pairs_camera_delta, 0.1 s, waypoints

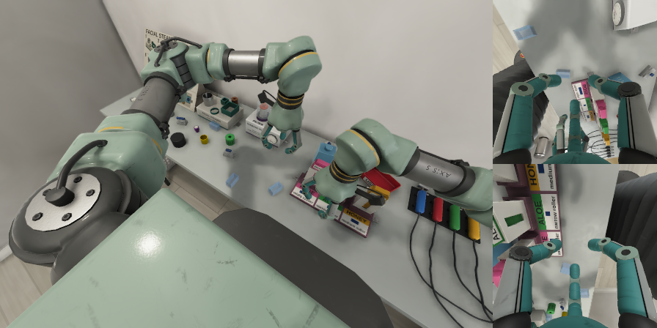R 210 107 510, 0 59 81, -90 35 -25, 47, tips 0 -32 147, 27 16 146, -28 16 146. L 104 -64 549, 2 57 82, 34 -78 53, 48, tips 0 32 147, 28 -16 146, -27 -16 147. Base. Camera 601, 0 -59 -81

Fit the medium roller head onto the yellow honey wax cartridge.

R: position x=-51 y=-22 z=+39 rotation rx=+0.4 ry=+3.2 rz=+4.4 grip=+1 thumb thumb_x=+0 thumb_y=-1 thumb_z=-1 index index_x=+0 index_y=+0 index_z=+0 middle middle_x=+0 middle_y=+0 middle_z=+0 | L: position x=-63 y=-27 z=+17 rotation rx=-0.6 ry=-2.3 rz=-2.3 grip=+1 thumb thumb_x=+0 thumb_y=+0 thumb_z=+0 index index_x=+0 index_y=+0 index_z=+0 middle middle_x=+0 middle_y=+0 middle_z=+0 | base forward=+0 left=-1 turn_left=+0.0
